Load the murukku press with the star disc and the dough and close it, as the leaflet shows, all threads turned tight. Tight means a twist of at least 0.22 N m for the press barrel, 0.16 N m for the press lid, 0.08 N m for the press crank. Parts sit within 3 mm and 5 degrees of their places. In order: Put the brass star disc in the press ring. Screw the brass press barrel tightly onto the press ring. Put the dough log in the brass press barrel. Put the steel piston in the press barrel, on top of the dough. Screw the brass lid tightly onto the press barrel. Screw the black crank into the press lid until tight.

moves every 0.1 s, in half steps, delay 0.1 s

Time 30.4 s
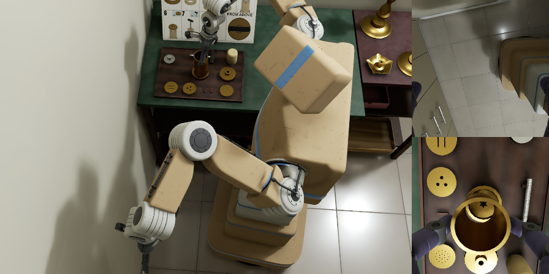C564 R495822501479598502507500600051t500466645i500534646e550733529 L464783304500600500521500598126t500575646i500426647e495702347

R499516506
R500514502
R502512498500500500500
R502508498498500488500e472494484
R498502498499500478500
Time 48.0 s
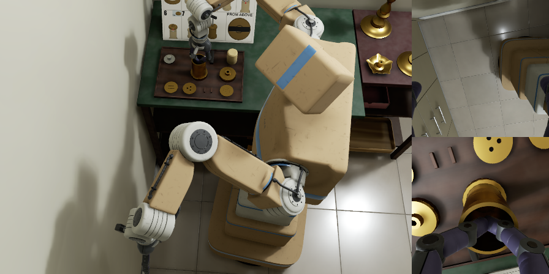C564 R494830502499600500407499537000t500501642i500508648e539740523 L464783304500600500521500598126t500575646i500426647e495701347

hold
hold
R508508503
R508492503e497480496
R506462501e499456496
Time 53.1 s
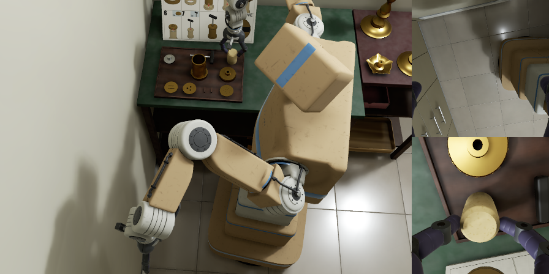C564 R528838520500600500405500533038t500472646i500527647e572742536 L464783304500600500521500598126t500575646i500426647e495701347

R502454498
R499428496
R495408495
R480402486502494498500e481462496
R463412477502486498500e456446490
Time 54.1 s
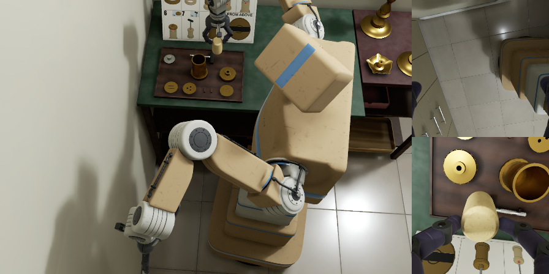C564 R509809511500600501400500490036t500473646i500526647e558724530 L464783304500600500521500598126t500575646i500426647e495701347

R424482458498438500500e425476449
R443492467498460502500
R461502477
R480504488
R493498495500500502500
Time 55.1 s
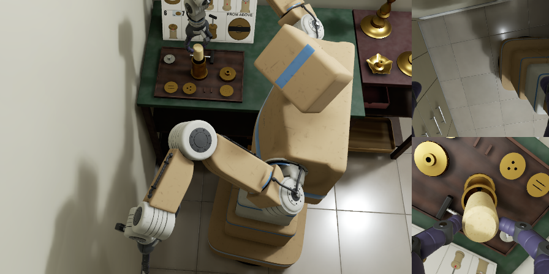C564 R492808502500600500410500456035t500474646i500526646e540719519 L464783304500600500521500598126t500575646i500426647e495701347

R504542501
R504546499
R502546500
R502540498t500503500i500495499
R504524497t500501500i500498500
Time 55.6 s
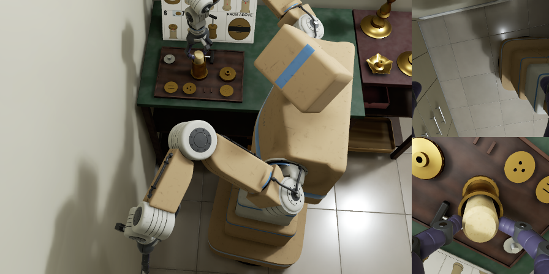C564 R492820503500600500410500456035t500474646i500525646e538726520 L464783304500600500521500598126t500575646i500426647e495701347

R504506497t500499500i500501500
Rt500497500i500503500
Rt500495500i500505500
Rt500494500i500507500
Rt500495500
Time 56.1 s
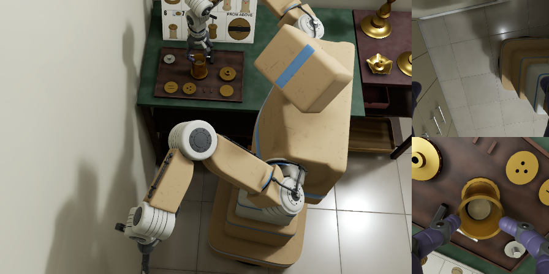C564 R492823502500600500410500456043t500470646i500529646e537728520 L464783304500600500521500598126t500575646i500426647e495701347

hold
Ri500502500
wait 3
R497486496t500488500i500512500
R489478493t500484500i500516500
R472482486
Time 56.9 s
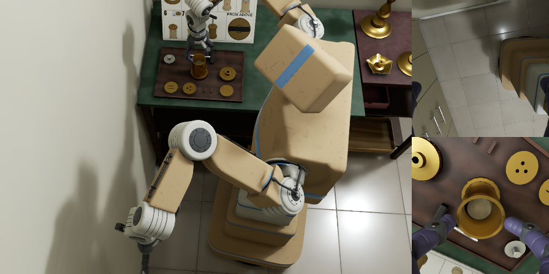C564 R492822502500600500410500456057t500463646i500536647e537727520 L464783304500600500521500598126t500575646i500426647e495701347

R459492479
R459502479t500498500
R468508484
R483516490
R496524497
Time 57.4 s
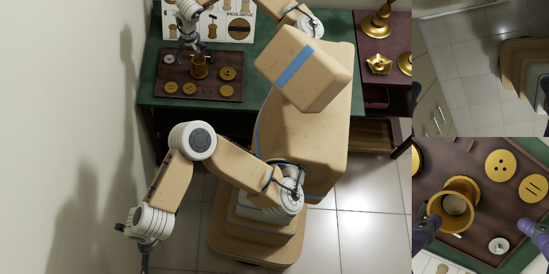C564 R483821498500600500410500456083t500450646i500549646e530728513 L464783304500600500521500598126t500575646i500426647e495701347

R502526500
R502528500
R502528498
R502526500
R502524500
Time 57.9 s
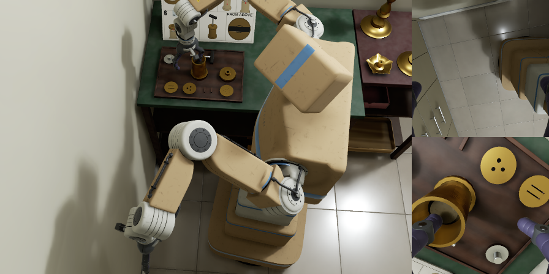C564 R482829498500600500410500456083t500450646i500549646e528732512 L464783304500600500521500598126t500575646i500426647e495701347

R504522499
R502512498
R499502496
R499500494
R499494496
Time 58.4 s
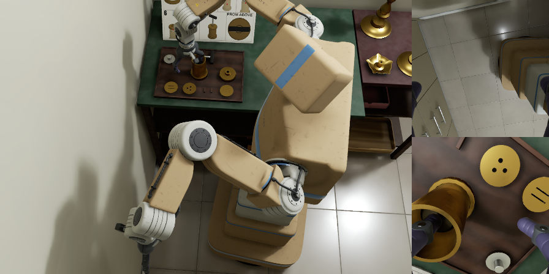C564 R481833498500600500410500456084t500449646i500549646e526735511 L464783304500600500521500598126t500575646i500426647e495701347

R502472498
R506448499
R525434509
R545432520e538454527
R556452525e545464532
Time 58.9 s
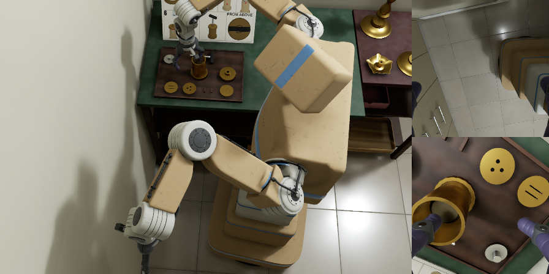C564 R483825498500600500410500456083t500449646i500549646e529730514 L464783304500600500521500598126t500575646i500426647e495701347

R553474523e538486529
R532492514
hold
hold
hold
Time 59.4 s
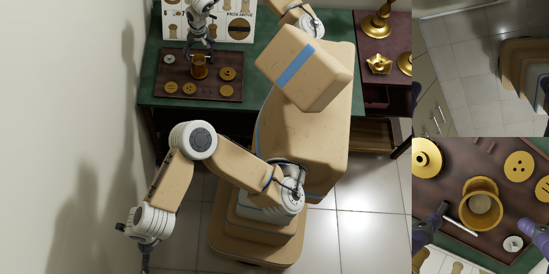C564 R492819503499600500410500456083t500449646i500549646e538726520 L464783304500600500521500598126t500575646i500426647e495701347

R496500503t500507500i500494500
R487504508t500513500i500488500
R479510513500496500500i500488500
R476510513500490502500i500488500
R478510513501478504500t500511500i500488500
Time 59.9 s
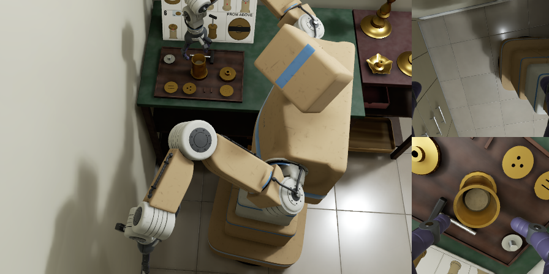C564 R489820504500600500411500455063t500460646i500540646e536727519 L464783304500600500521500598126t500575646i500426647e495701347

R481508511501468508500t500511500i500488500e494516499
R479510513503462510500t500512500i500488500e494518499
R474512518503460510500t500502500i500497500
R468514520503462508500t500504499i500494499e485522492
R462516521503462508500t500502500i500498500e483524490
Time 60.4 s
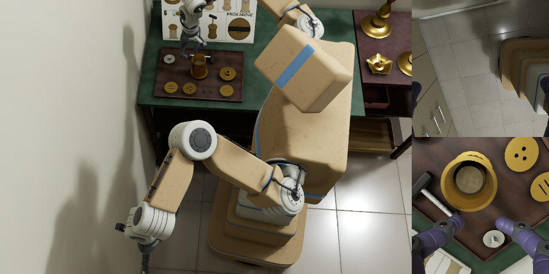C564 R483824508494600500427496432033t500474646i500524647e535730518 L464783304500600500521500598126t500575646i500426647e495701347

R461520523505462507500t500505499i500494499
R459520524505460509500t500501500i500499500
R459520524505460509500t500503499i500495499e478526483
R463518523507462509500t500501500i500499500e480528484
R466516521507462509500t500503500i500496499e481526480
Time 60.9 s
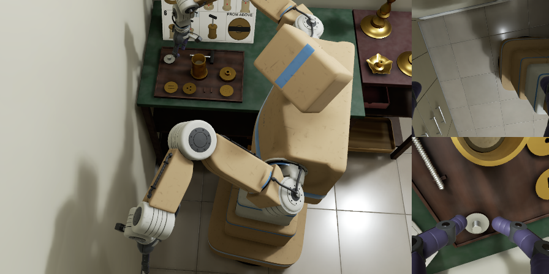C564 R471829515488599501456495411026t500478645i500520646e530736515 L464783304500600500521500598126t500575646i500426647e495701347

R468514518507460509500t500499501i500503501e484530484
R472512516509460509500t500499501e484524486
R478512515509464509500e488522487
R478512513505476505500e479528479
R479514513
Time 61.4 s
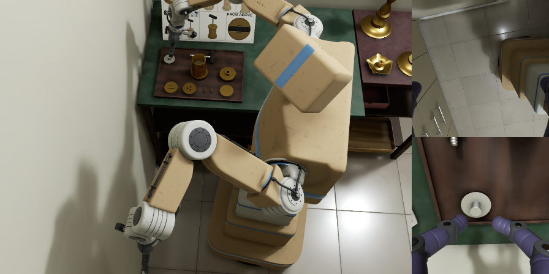C564 R462834520480598502489499401026t500478646i500521646e527742512 L464783304500600500521500598126t500575646i500426647e495701347

R487516508
R492510503
hold
hold
hold
